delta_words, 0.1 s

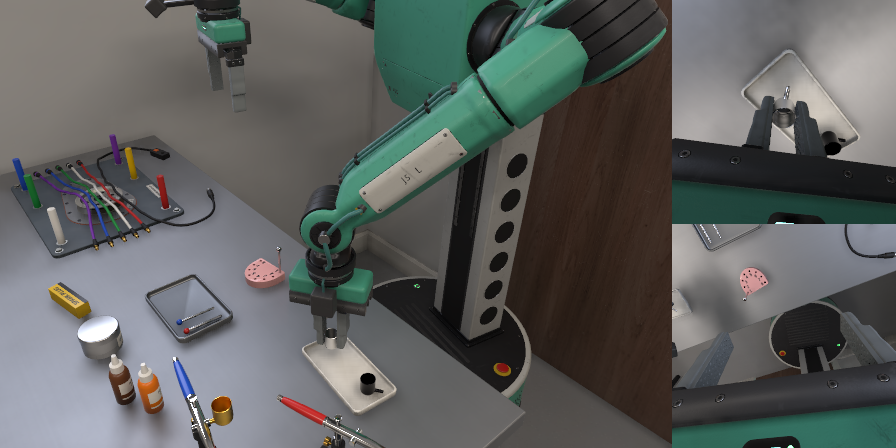R -182 290 877, 0 100 0, -46 0 89, 110. L -9 575 599, 0 100 0, 96 0 -29, 21. Camera 620, 0 53 85, 100 0 0

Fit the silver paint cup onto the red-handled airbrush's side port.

R right 0 tipaway 0 L right 2 up 27 near 5 ccw 18 close 21
